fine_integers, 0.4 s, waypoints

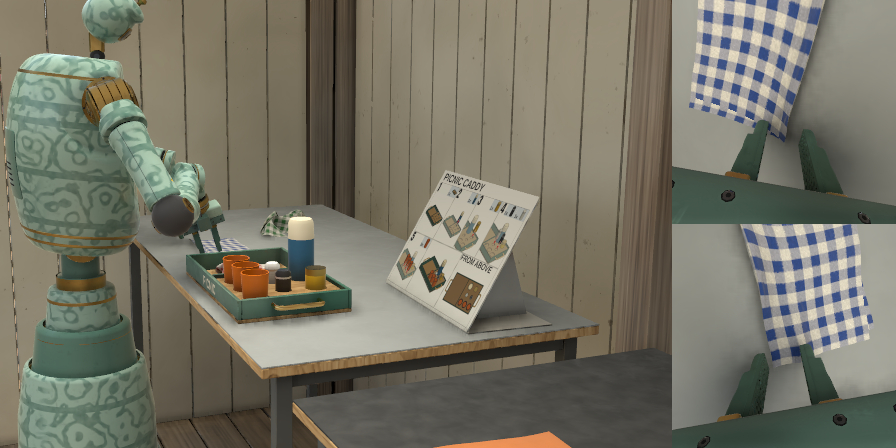R 317 -115 33, 31 21 -93, 95 -5 30, 33. L 314 138 32, 30 -6 -95, -95 -3 -30, 33. Base. Camera -256 -2447 556, 36 91 -19, 93 -37 0
31651,-11450,3283,21538,21156,5681,3317,31396,13846,3201,-21085,20610,-3904,3269,0,0,0

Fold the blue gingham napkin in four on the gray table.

30284,-11473,5284,22325,22493,3984,3317,30018,13769,5231,-22073,21652,-2125,3269,2,13,0
